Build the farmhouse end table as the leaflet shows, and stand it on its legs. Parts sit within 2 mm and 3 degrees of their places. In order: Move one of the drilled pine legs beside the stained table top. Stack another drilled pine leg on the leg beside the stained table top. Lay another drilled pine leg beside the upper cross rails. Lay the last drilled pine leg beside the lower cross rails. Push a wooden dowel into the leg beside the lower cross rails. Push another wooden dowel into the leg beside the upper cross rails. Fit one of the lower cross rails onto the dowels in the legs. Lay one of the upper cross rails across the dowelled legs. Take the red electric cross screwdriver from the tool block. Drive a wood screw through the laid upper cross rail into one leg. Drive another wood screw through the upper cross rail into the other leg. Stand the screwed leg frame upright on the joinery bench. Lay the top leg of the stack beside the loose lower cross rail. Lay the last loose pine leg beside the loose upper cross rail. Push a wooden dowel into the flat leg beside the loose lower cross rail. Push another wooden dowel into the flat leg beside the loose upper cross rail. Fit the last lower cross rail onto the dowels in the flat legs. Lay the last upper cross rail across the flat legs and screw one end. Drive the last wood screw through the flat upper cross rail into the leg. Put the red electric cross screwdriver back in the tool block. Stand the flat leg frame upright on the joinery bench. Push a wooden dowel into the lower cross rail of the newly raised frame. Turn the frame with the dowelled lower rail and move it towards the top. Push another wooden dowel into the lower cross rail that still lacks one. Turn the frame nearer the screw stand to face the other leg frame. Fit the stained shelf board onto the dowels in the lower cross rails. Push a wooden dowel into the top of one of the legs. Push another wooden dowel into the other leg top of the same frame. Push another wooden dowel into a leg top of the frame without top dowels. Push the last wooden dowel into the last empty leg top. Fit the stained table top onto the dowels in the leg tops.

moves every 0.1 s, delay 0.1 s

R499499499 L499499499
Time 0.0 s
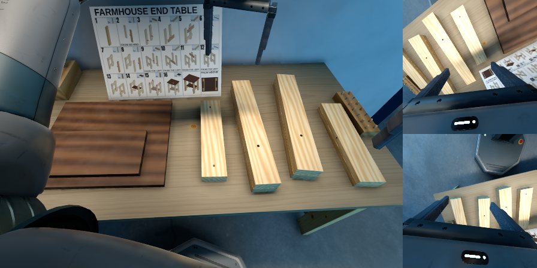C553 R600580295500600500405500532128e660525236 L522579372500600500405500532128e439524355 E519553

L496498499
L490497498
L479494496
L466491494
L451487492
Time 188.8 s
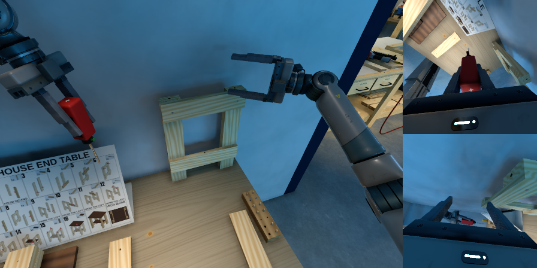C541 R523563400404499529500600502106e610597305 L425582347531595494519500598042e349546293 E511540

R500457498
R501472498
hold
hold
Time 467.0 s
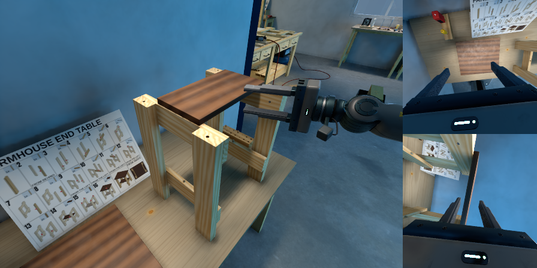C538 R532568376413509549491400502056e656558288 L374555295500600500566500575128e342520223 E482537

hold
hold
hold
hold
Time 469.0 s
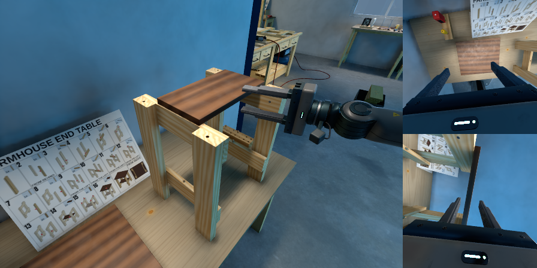C538 R530569378415507551493400502056e654559292 L374555295500600500566500575128e342520223 E482537

R469501525501503503500e479510542
R463501530501504504500e473510548
R460501532501504503500e470507550
R460502532502504503500e468505549
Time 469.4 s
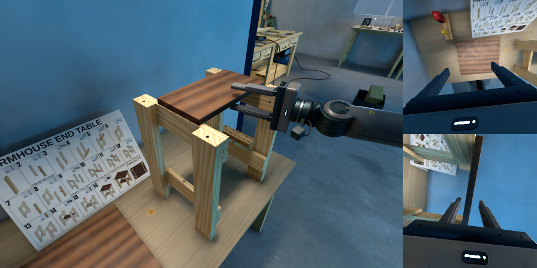C538 R520570386416503554497400501056e647562306 L374555295500600500566500575128e342520223 E482537

R465501527502503503500e470503542
R471501522e475499534
R479499515e479495526
R485499511500501501500
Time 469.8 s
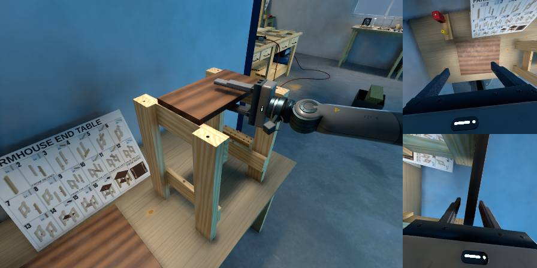C538 R509571395417500556500400499056e639562317 L374555294500600500566500575128e343520222 E482537

R490499506
hold
hold
R500499499
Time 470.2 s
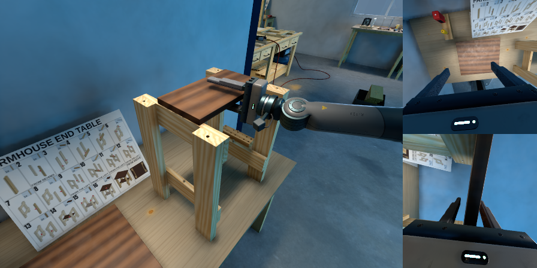C538 R506570397418500557500400500056e637561320 L374555294500600500566500575128e343520222 E482537

hold
R500499499500500500460
R500499499500500500460
R500499499500500500461
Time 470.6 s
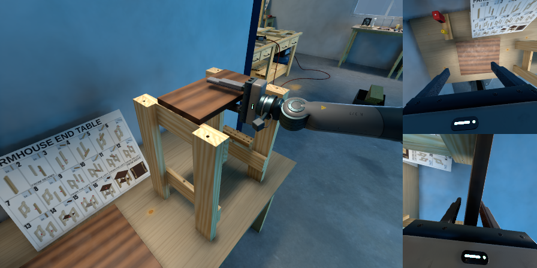C538 R506571397418500557500400500023e637561320 L374555294500600500566500575128e342520222 E482537

hold
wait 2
R498494497
R496489494501500500500
R489487486
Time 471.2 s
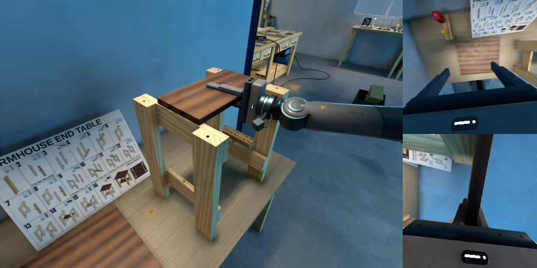C538 R505570397418500557500400500019e636560320 L374555294500600500566500575128e342520222 E482537

R483487480500500501500
R482493478497500504500e491490509
R484501481494499507500
R490509488490499510500
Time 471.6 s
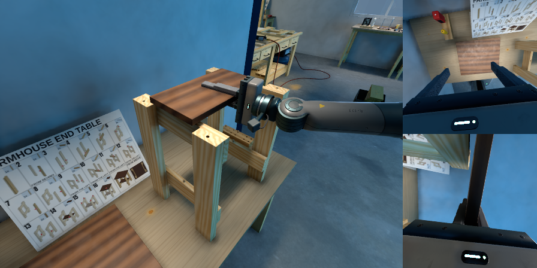C538 R501568391418499557503400502019e635557322 L374555294500600500566500575128e343520222 E482537

R497515495487499512500
R501518499486499513500
R504520501485500513500
R505521503486500513500
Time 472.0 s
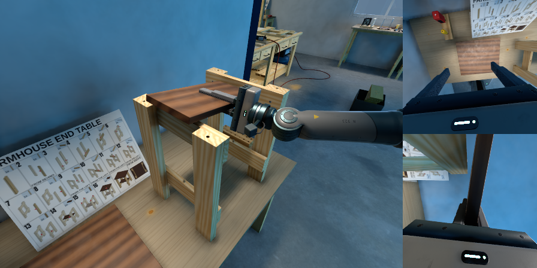C538 R500574390418496556516403517019e634564322 L374555294500600500566500575128e342520222 E482537

R506522505486501513500
R507523507487500512500
R509524509488500512500
R514524513491500509500
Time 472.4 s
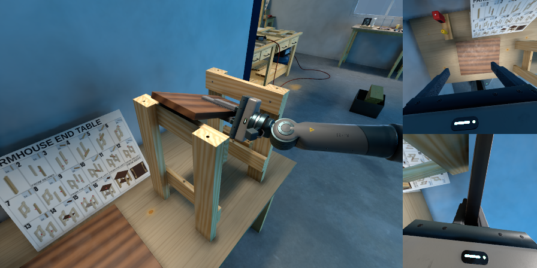C538 R502581393418494557529409531019e634573321 L374555294500600500566500575128e343520222 E482537

R518524517494501506500
R519527518497501502500
R516531516500501500500
R511536510502501498500e496535491
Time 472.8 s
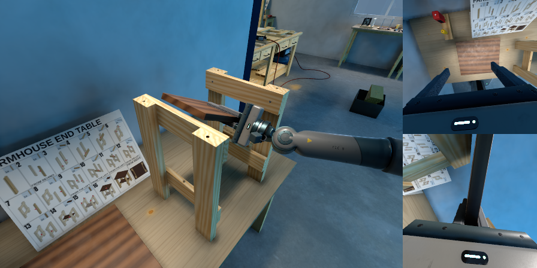C538 R507590398419493558533412535019e635582317 L374555294500600500566500575128e342520222 E482537

R507540506503501497500e494535492
R505543503503501497500e493532493
R503544502504501497500e492527496
R502543500504500496500
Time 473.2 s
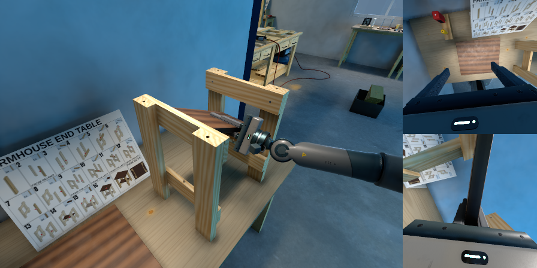C538 R509604400419493558531410532019e633592315 L374555294500600500566500575128e342520222 E482537

R501541499505500495500
R499537498507500493500
R498533496509500492500
R496530495510500491500
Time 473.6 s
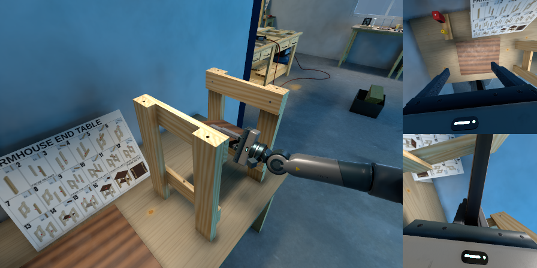C538 R509616400418495558524406526019e631597314 L374555294500600500566500575128e342520222 E482537

R495528493511500490500
R495528493512500489500
R495527493513500488500
R495526493513500488500
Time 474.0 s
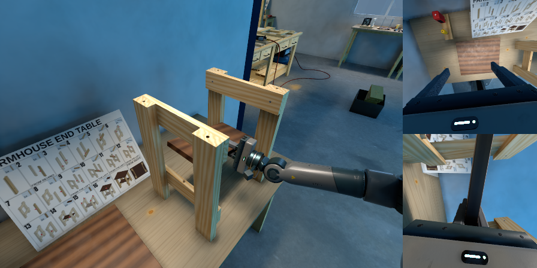C538 R507626398418497557513402513019e629601314 L374555294500600500566500575128e342520222 E482537

R495526493512500489500
R496524493510500491500
R497521495508500493500
R497517496
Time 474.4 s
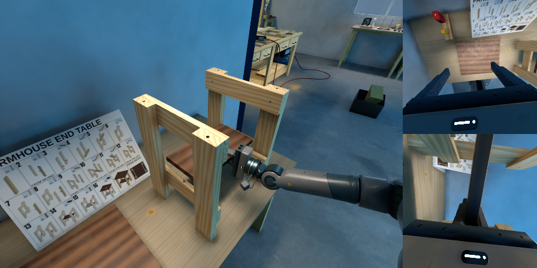C538 R506634397418499557502400502019e628605314 L374555294500600500566500575128e342520222 E482537

R498513497503500498500
hold
R500503498
hold
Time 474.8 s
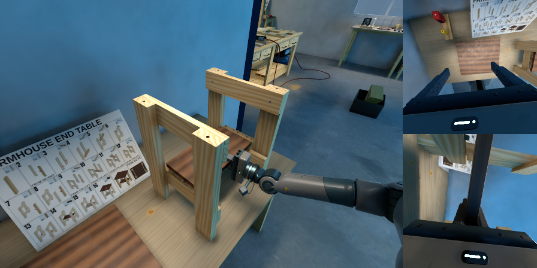C538 R505638396418499557500400499019e626607314 L374555294500600500566500575128e342520222 E482537

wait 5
R501497499
hold
hold
R500497499
hold
hold
R500499499
R500502499
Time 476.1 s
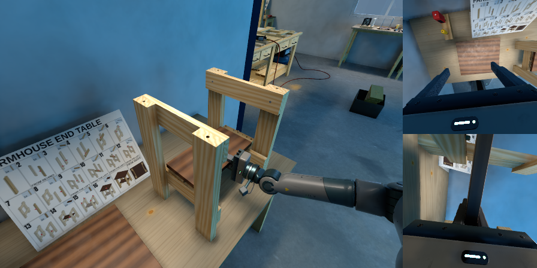C538 R505638396418499557500400499019e626607314 L374555294500600500566500575128e342520222 E482537

R500504500
R500504500500500499500
R500502500
hold
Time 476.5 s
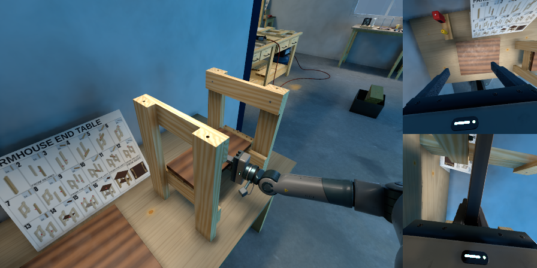C538 R505640396418500557500400500019e626607314 L374555294500600500566500575128e342520222 E482537

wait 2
R501499498
R501500498500500501500
R501502498
R500503499
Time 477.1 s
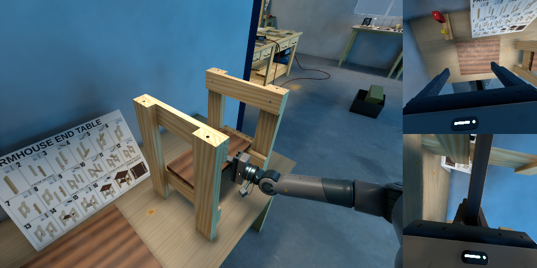C538 R506641396418500557500400500019e626607314 L374555294500600500566500575128e342520222 E482537

R500503499
R500503499
R500503498
R500503499
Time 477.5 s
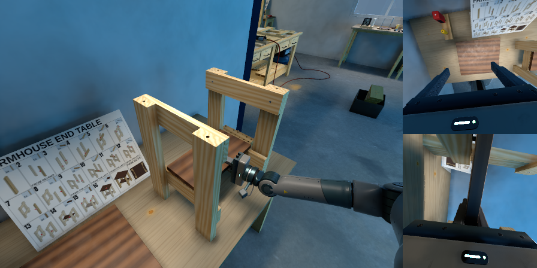C538 R505642396418500557500400500019e625608314 L374555294500600500566500575128e342520222 E482537

hold
hold
hold
R500500499501500500500
R500499498501500500531
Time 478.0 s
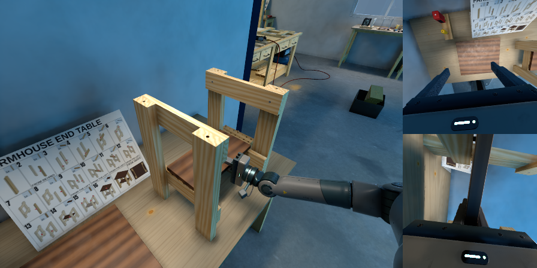C538 R505643397418499557500400500019e625608315 L374555294500600500566500575128e342520223 E482537

hold
hold
hold
R502498498500500500540
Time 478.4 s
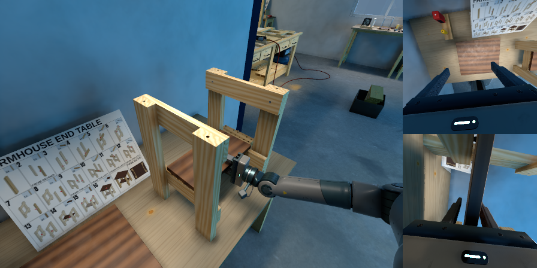C538 R505643396418499557500400499050e625608314 L374555294500600500566500575128e343520222 E482537

R506499496500500500540
R510499493500500500540
R515499489500500500538
R519500488
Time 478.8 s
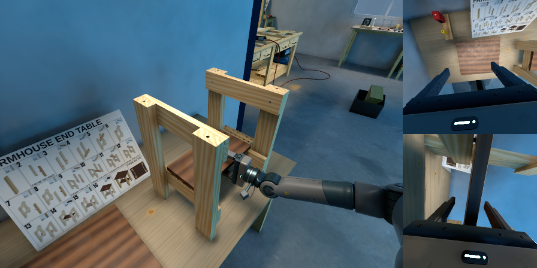C538 R508642395418499557500400499120e627607313 L374555294500600500566500575128e343520222 E482537

R522503495500502499500
R524508505499505498500
R528515519498508497500
R533520531496511496500
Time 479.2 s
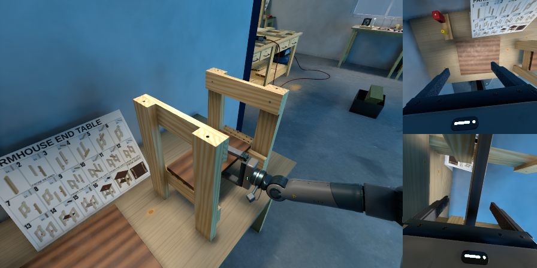C538 R515645396420501560499400500128e630606310 L374555294500600500566500575128e342520223 E482537

R534523536496512496500e497504500
R532522535496512496500
R524521526497509497500
R516519517498506498500
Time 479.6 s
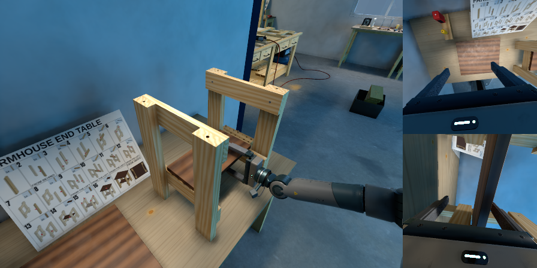C538 R524652406428507569495400504128e629607310 L374555294500600500566500575128e342520222 E482537

R509517509499504499500
R504515503
R502513501
R501512499
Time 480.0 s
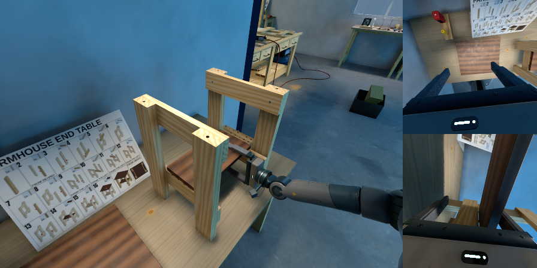C538 R526657409430507571495400505128e628609310 L374555294500600500566500575128e342520222 E482537

R501514499
R501515499
R501517498
R501517498
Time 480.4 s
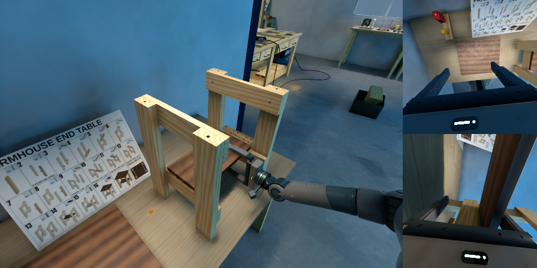C538 R526658410430505571496400503128e626611312 L374555295500600500566500575128e343520223 E482537

R502517498
hold
R502516497
hold
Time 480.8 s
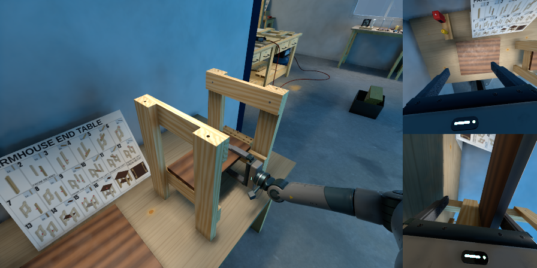C538 R526658410430503571498400502128e626611312 L374555295500600500566500575128e343520224 E482537

hold
R502510497
R502504497
R502495497
R501486496
R496483492498498497500
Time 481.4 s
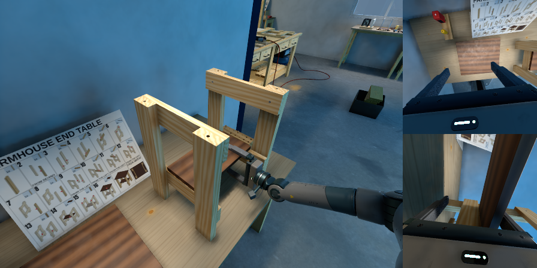C538 R526658409430506571496400505128e627610310 L374555295500600500566500575128e342520223 E482537

R489482485
R478489473500496499500
R467495463500494500500e499506496
R457498452500492500500e495511497
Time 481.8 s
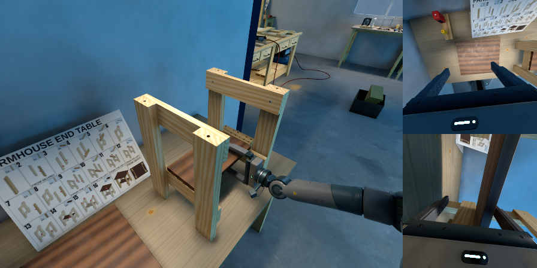C538 R523653404429509570493400506128e629610308 L374555294500600500566500575128e342520222 E482537

R449499444500491500500e493514497
R446499439500491500500e491516497
R446498439500491501500
R453498446500491501500
